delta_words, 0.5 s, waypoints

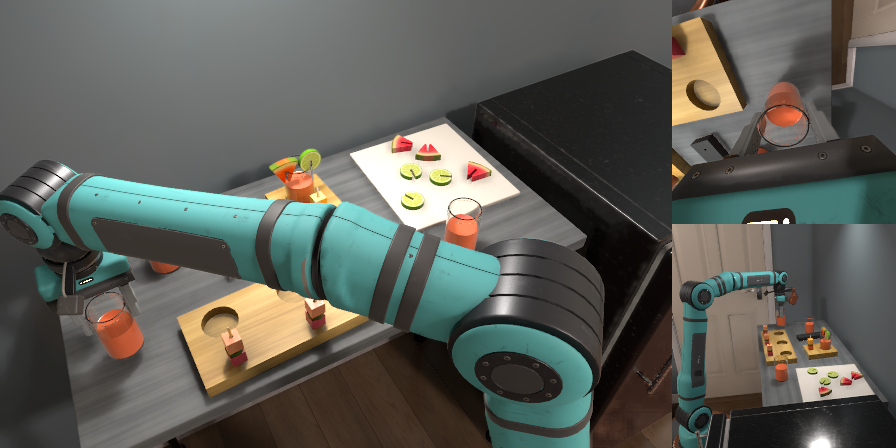R -364 644 477, 0 100 0, -88 0 -48, 58. Base. Camera 1625, -3 70 71, 100 5 0

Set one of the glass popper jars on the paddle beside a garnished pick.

R right 103 up 25 away 26 tipaway 0 close 5 B500500500
